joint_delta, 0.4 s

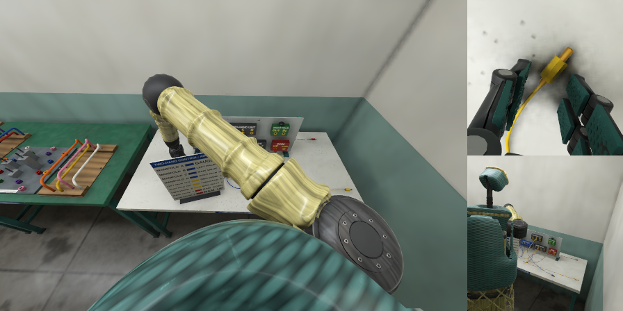R joints 102 -12 -5 70 11 -28 21, 876 -116 23, 7 -2 -100, -34 -94 0, 42. Torso joints 828. Base. Head -34 49. Camera 115 -44 873, 54 -36 -76, -56 -83 0

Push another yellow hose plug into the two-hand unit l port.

R499501501500498501496460 B500500500 E501500
